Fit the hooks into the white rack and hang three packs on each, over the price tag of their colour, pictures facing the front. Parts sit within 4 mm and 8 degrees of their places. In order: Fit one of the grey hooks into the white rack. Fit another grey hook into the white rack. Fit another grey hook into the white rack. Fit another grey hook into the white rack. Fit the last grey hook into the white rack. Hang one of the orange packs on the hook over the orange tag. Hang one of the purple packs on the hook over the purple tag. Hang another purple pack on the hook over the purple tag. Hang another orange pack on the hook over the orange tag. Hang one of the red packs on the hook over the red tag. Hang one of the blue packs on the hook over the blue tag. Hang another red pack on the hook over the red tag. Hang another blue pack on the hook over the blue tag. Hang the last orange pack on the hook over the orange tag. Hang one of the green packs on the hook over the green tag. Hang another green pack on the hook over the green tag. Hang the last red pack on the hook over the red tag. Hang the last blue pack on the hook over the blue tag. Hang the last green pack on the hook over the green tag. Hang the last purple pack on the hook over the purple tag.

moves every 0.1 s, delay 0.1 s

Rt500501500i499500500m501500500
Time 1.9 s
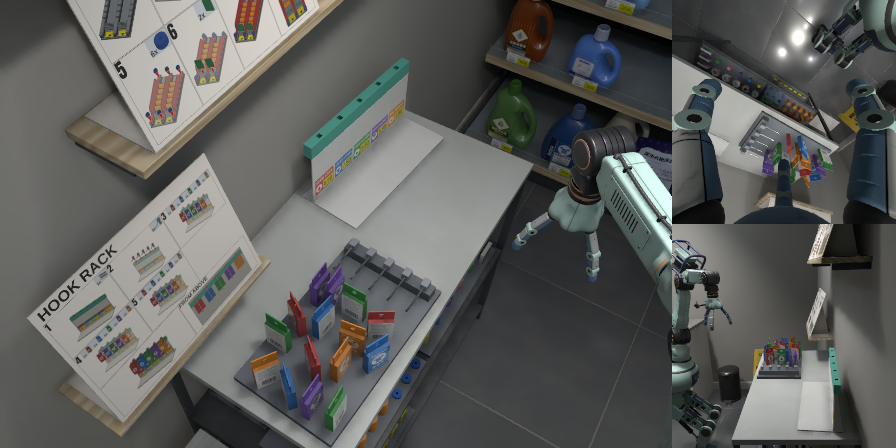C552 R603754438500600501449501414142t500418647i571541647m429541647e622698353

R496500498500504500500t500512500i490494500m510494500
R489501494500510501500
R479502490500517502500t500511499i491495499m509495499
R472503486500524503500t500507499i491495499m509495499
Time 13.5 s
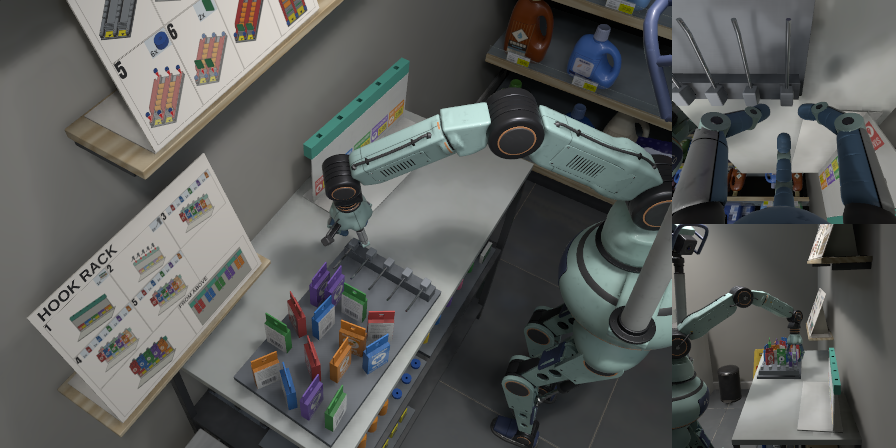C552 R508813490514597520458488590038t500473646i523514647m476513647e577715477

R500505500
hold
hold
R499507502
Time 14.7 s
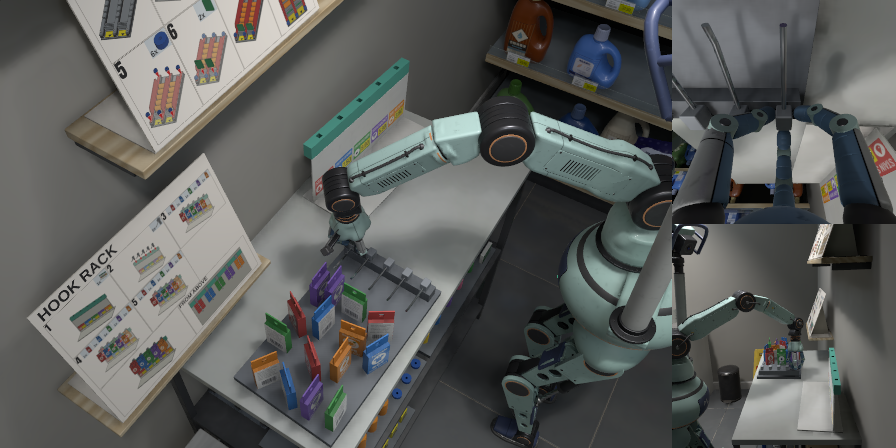C552 R507822491514597519458488590023t500482647i517510647m483510647e575719478

Rt500504499i495497498m506497498
Rt500508497i490494495m510494495
R500498500t500511495i486492493m514492493
R500489500i489493494m509495495
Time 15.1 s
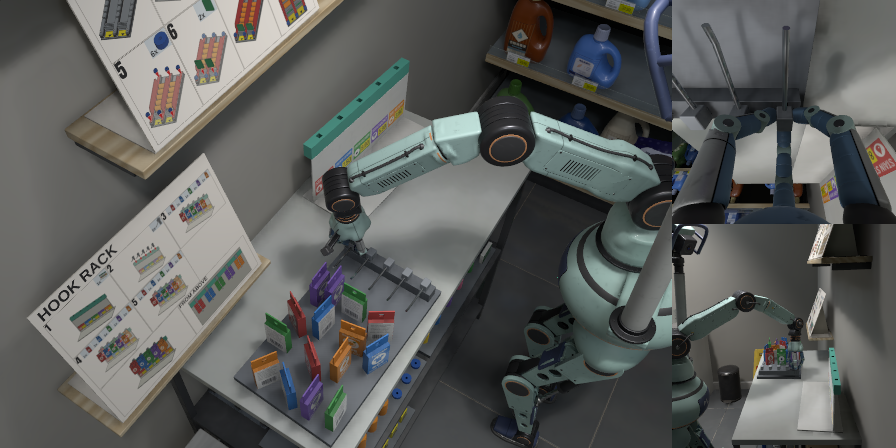C552 R507822491514597519458488590015t500484646i515509646m488507645e575719478

R500477501500499500500t500506497i493495496m505497497
R502465507500497500500t500504499i496496498m502499499
R505460516500494500500t500503499
R510465532500488500500t500504498m502499499
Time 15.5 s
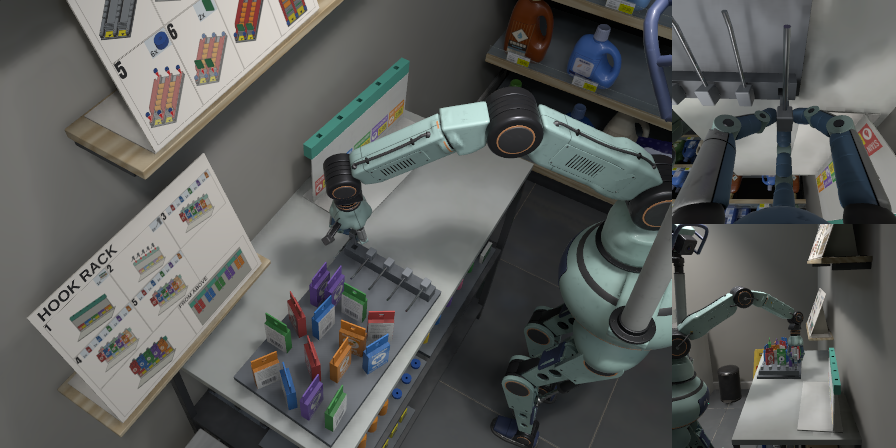C552 R508808494512597520453488588016t500483646i515509646m488507645e580711479

R514475546500483500500i496496498m501499499
R516480553500480500500t500504498
R517481555500479500500i496495497m502499499
R517481555500479499500t500506498i494494497m504498498
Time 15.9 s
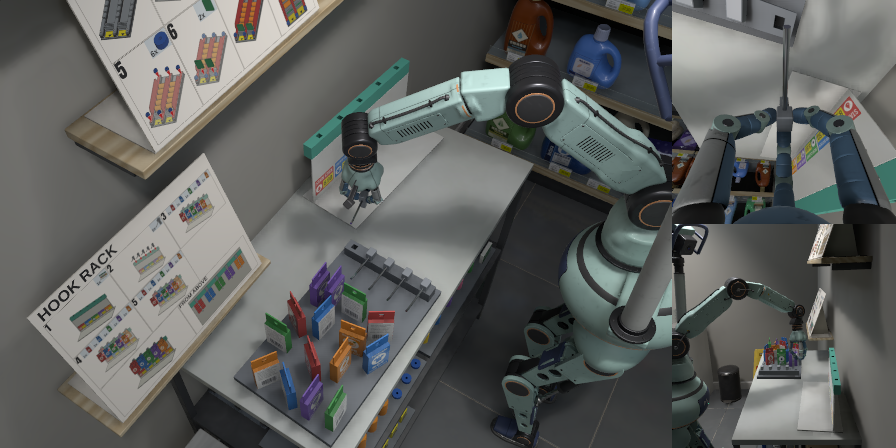C552 R515798516506597522430488571016t500483646i515509646m488507645e589700489

R517481554499479499500t500507497i492493496m506497497
R517481554499479500500t500508496i491492495m507496496
R516481554500479500500m506497497
R516481554500479500500t500507497i492493496m505497498
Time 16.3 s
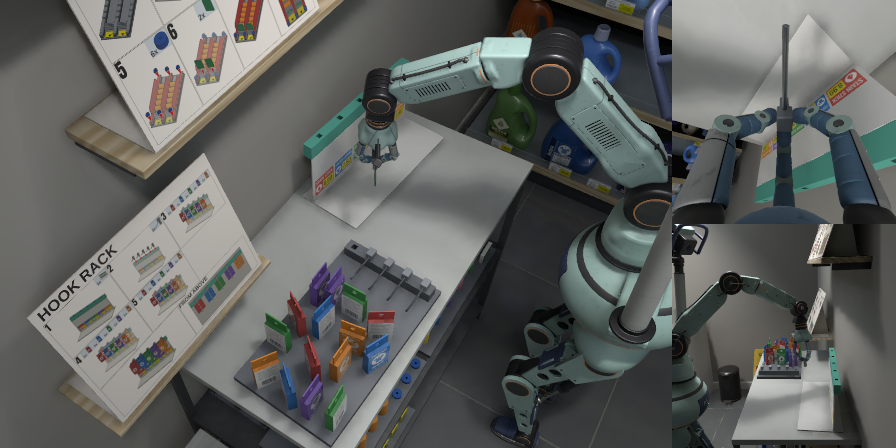C552 R522790540499598522412489545015t500484646i515509646m489507644e598693498

R516481554500479500500i492493495
R517481555500479500500
R517481555500479500500
R516481554500479500500
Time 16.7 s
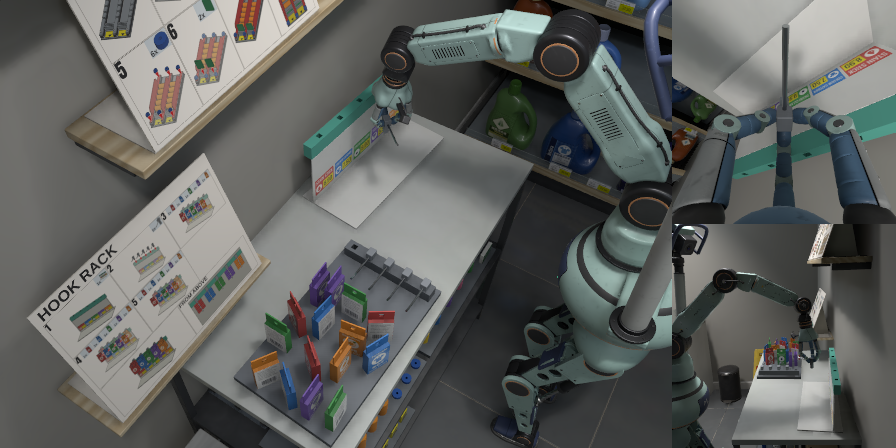C552 R530782564492598520402489516015t500484646i515509646m489506645e604691508

R516481553500479500500i493493496m504498498
R516481555500479500500i494493496
R516482554500479499500
R515482554500480499500
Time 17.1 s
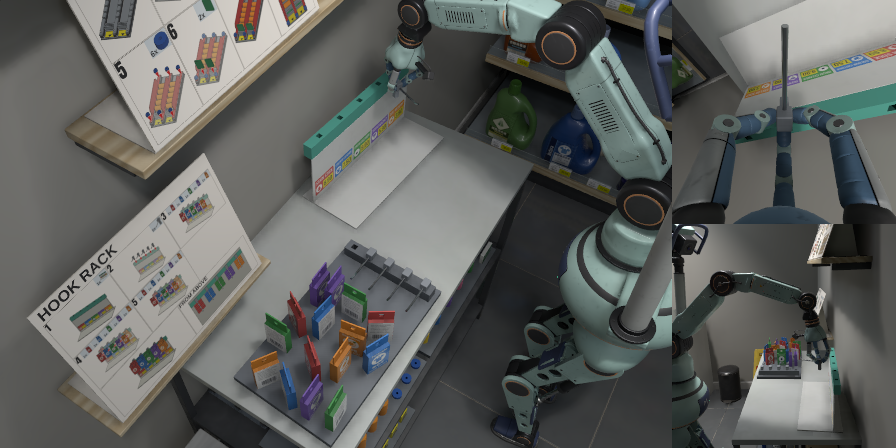C552 R537773587487598516402490484015t500484646i515509646m489507645e608695519

R512484552500481500500
R502491546500485500500
R492499536500491500500
R489508521501496500500
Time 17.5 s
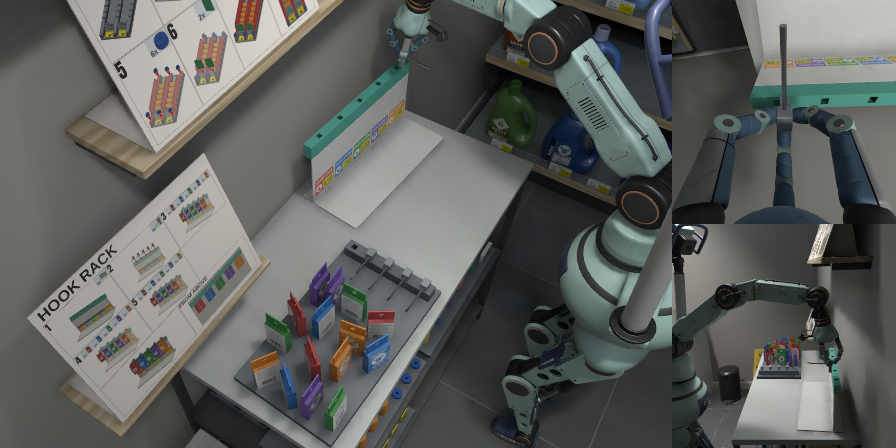C552 R539769607484598512407490464015t500484646i515509646m489507645e606711534

R491512509
R495508502
hold
hold
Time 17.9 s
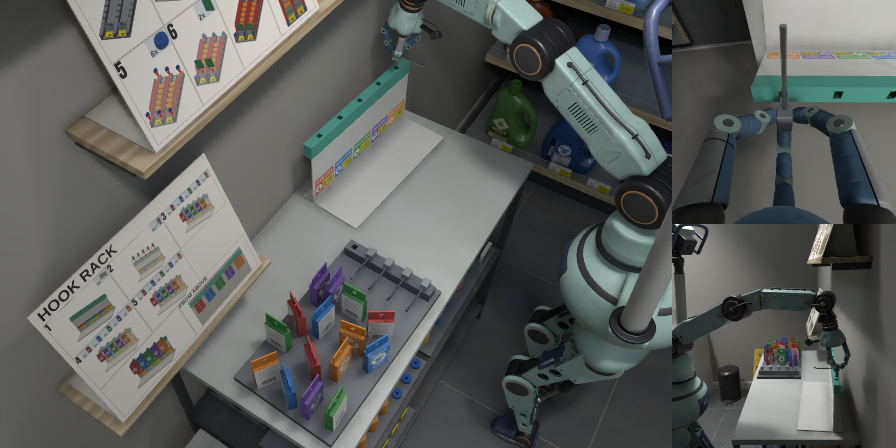C552 R537772609484598513408490462015t500484646i515509646m489507645e603717536

R503502499500501500500
R505504498499502500500
R503504499
R500504501
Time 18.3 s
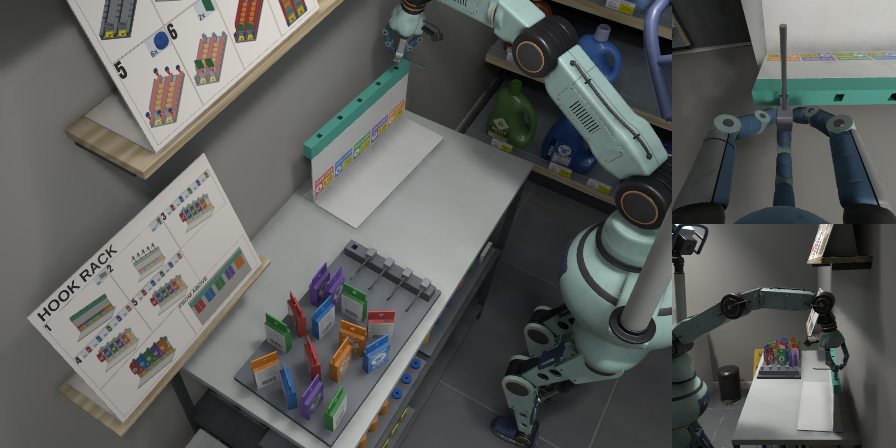C552 R538773609484598512407490464015t500484646i515509646m489507645e604715535

R498505502
R497505502i493492496m503498499
R498505501
R500505500
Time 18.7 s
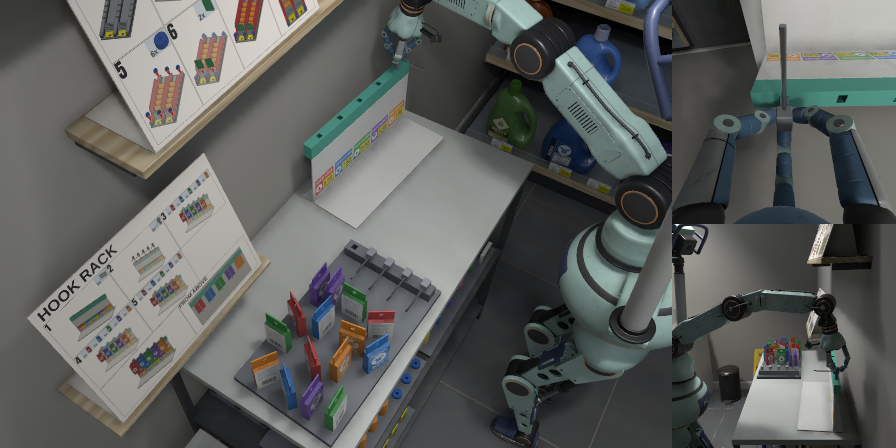C552 R537776610485598512407490464016t500484646i515509646m489507645e604717536

hold
Rt500506497i494493496m502498498
Rm501499499
hold
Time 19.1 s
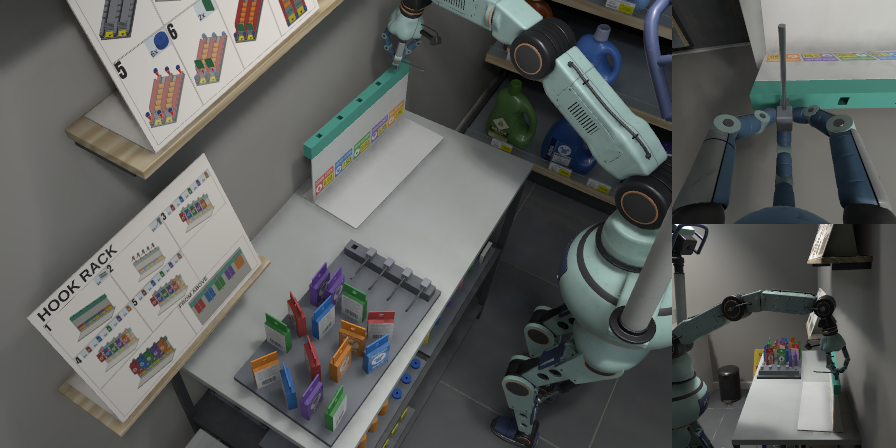C552 R537776609485598512407490464016t500483646i515508646m488507645e604716536

R500501500t501508496i493493495m503498498
R500507500500500501500t501509496i491492495m505497498
R500514500501500501500t501510495i491491494m506496497
R501514500501500501500t501510495i490490494
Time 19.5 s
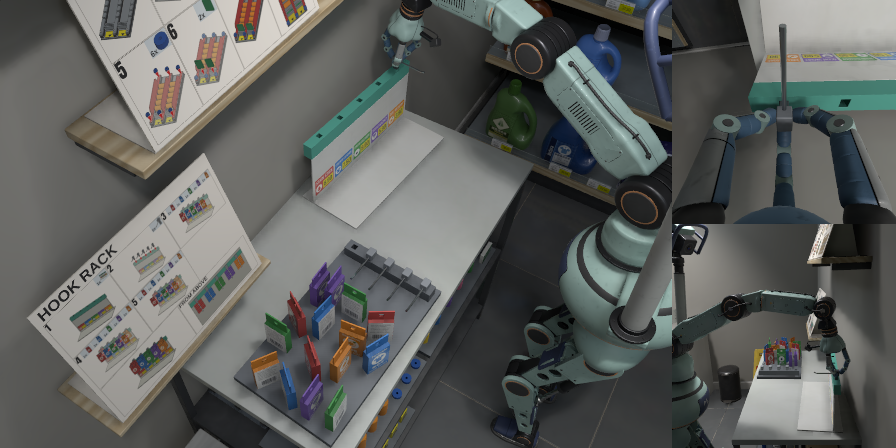C552 R537779609484598513407489464015t500484646i515508645m489506645e604715536

R500510500t501510495
R500505500
Rm506496497
hold
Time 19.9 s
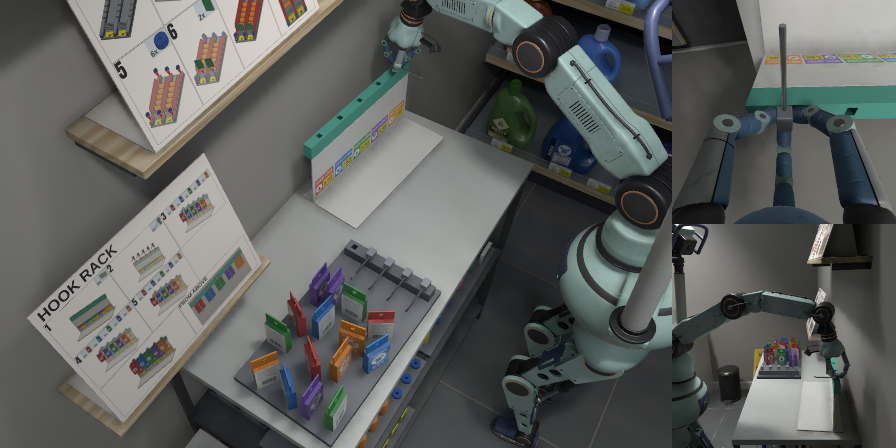C552 R537782609483598513407489464015t500484645i515508645m489506645e604715535

hold
Rt500505498i495495497m503498498
Rt500501500i499500500m500500501
Rt500498500i502501500m498501500
Rt500496500i504502500m496502500
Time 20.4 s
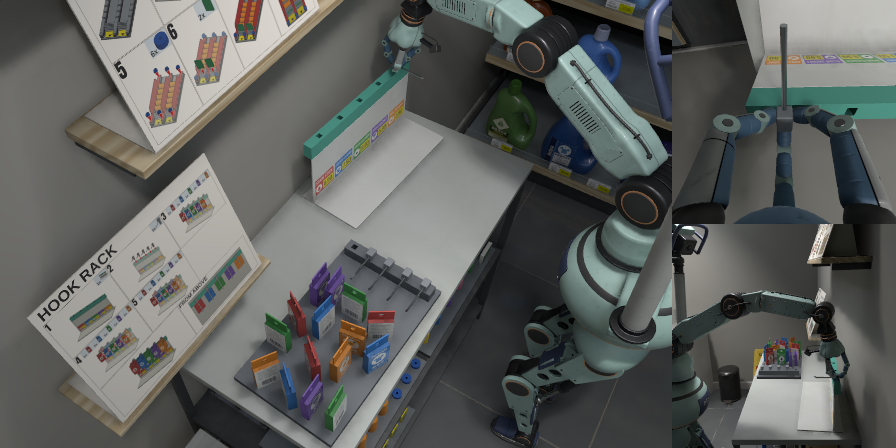C552 R537782609483598513407489464017t500483646i516510646m488507645e604715535

Rt500490500i509504500m490506500
Rt500488501i510505501m489506501
Rt500487501i510505501
Rt500490501i508504501m495503501
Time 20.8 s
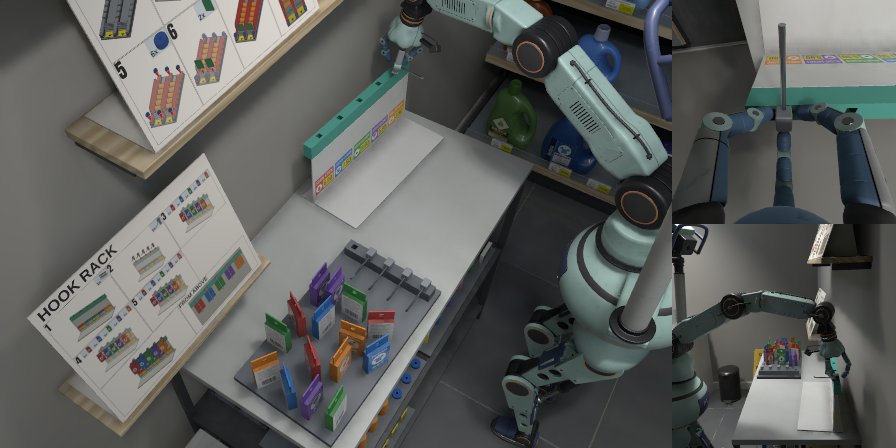C552 R537782609483598513407489464037t500474645i524514646m478513646e604715535

R500495500t500492502i506503501
R500483500t500499501i499500500m502499500
R498478490500504500500t500508499i491495498m507496498
R496485471500510500500t500513496i485491495m512493495
